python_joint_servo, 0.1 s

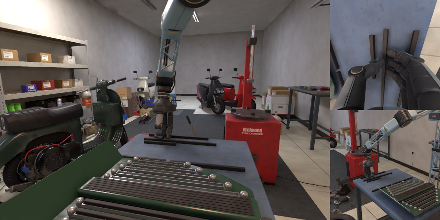R joints 12 105 -52 59 91 64 21, 670 -396 849, 4 26 -97, -15 -95 -26, 8, tips 0 -13 176, 30 13 178, 0 19 178, -30 13 179. Torso joints 918. Camera 524 501 1142, 14 -97 -18, -99 -13 -2
arm.servo_j([0.214, 1.826, -0.911, 1.032, 1.583, 1.119, 0.361])
arm.gripper.move(0.008)
arm.move_thumb(0.000, -0.013, 0.176)
arm.move_index(0.030, 0.013, 0.178)
arm.move_middle(0.000, 0.019, 0.178)
arm.move_ring(-0.030, 0.013, 0.179)
torso.move(0.918)

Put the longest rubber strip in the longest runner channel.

arm.servo_j([0.214, 1.828, -0.911, 1.032, 1.584, 1.115, 0.361])
arm.gripper.move(0.007)
arm.move_index(0.030, 0.003, 0.173)
arm.move_middle(0.000, 0.018, 0.178)
arm.move_ring(-0.030, 0.004, 0.175)
